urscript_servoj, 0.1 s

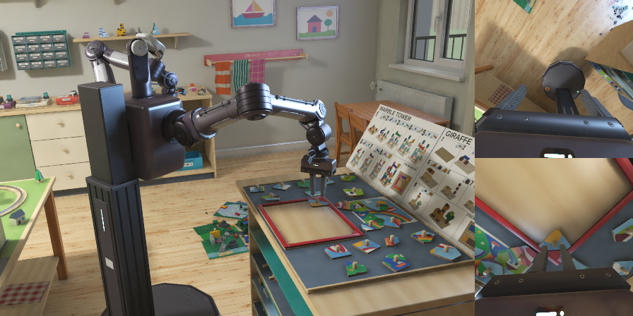R joints 10 115 -25 102 -70 21 87, 348 -543 63, 0 0 -100, -20 98 0, 24. L joints 162 43 -117 141 -65 51 -172, 282 138 205, 0 0 -100, 0 -100 0, 110. Torso joints 585. Base. Camera -858 -1286 667, 70 64 -32, 67 -74 -4
servoj([0.1680, 2.0082, -0.4426, 1.7865, -1.2219, 0.3623, 1.5171]) # right
rq_move(200) # right
servoj([2.8246, 0.7527, -2.0383, 2.4676, -1.1318, 0.8870, -3.0099]) # left
rq_move(0) # left
set_torso([0.585])
set_base([0.000, 0.000, 0.0000])

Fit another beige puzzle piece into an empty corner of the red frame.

servoj([-0.0767, 2.0422, -0.2621, 1.6781, -1.1701, 0.4274, 1.4089]) # right
servoj([2.8220, 0.7503, -2.0396, 2.4656, -1.1307, 0.8845, -3.0104]) # left
set_base([0.000, 0.000, 0.0003])
